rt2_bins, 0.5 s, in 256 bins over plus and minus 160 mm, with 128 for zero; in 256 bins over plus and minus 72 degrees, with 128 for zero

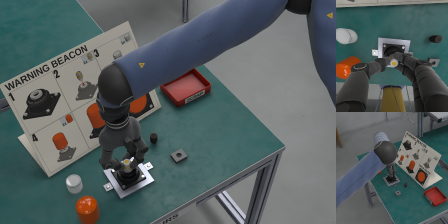R 725 47 75, 0 -2 -100, -3 -100 2, 7, tips 0 -14 175, 15 13 177, -15 17 177. Camera 89 351 1080, 54 -38 -75, -58 -81 -1

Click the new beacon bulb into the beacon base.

0 128 128 132 128 128 128 230 128 103 139 128 148 135 128 150 135
